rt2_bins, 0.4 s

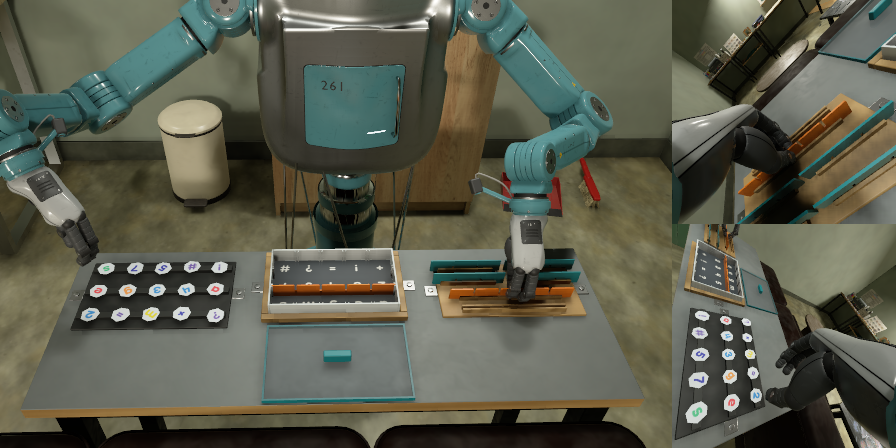R 520 -452 138, 0 0 -100, 71 71 0, 33, tips 15 23 125, 24 70 125, 7 70 125. L 515 263 24, 0 0 -100, -100 1 0, 0, tips 15 -43 123, 21 -55 124, 4 -56 126. Base. Camera 1209 -75 784, -75 3 -66, 3 100 1

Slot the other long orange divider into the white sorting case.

0 128 128 128 128 128 128 169 128 128 128 128 128 128 128 128 128 128 128 138 128 128 128 255 128 128 128 128 128 128 129 127 129 128 128 128
